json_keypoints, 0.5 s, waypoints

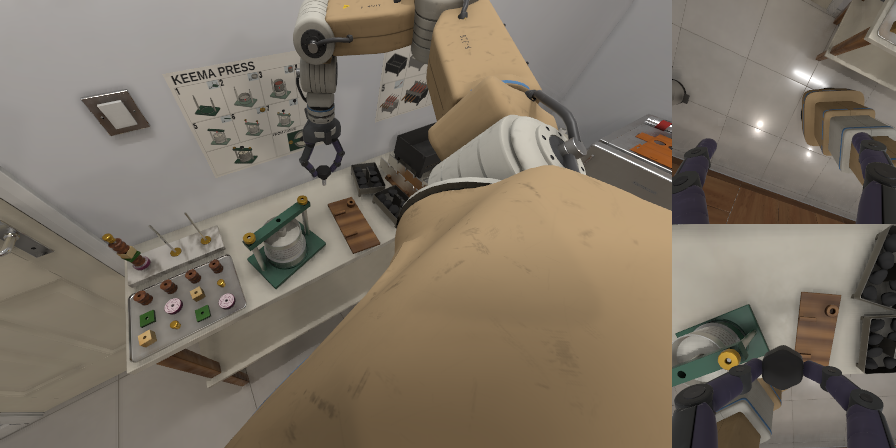R 371 -473 243, 1 -1 -100, -53 -85 0, 34, tips 0 -27 145, 0 24 146. L 346 417 345, 0 0 -100, 0 -100 0, 126, tips 0 75 146, 0 -74 147. Base. Head -56 52. Camera 57 -63 661, 34 -51 -79, -83 -56 0
{"right": {"points": [370.1, -472.4, 363.5, 385.3, -450.2, 243.4, 356.7, -496.3, 243.5], "thumb": [0.0, -26.9, 145.3], "index": [0.0, 23.9, 145.7]}, "left": {"points": [346.0, 417.1, 465.0, 345.7, 344.1, 345.0, 345.7, 490.2, 345.1], "thumb": [0.0, 74.6, 146.0], "index": [0.0, -74.1, 146.5]}, "base": [0.0, 0.0, 0.000], "head": [-0.980, 0.903]}

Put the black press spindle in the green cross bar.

{"right": {"points": [395.6, -357.9, 393.3, 394.4, -338.7, 273.2, 397.4, -378.3, 273.4], "thumb": [0.0, -9.3, 139.5], "index": [0.0, 0.0, 136.7]}, "left": {"points": [346.1, 417.7, 464.9, 345.8, 344.5, 344.9, 345.8, 490.6, 344.9]}}
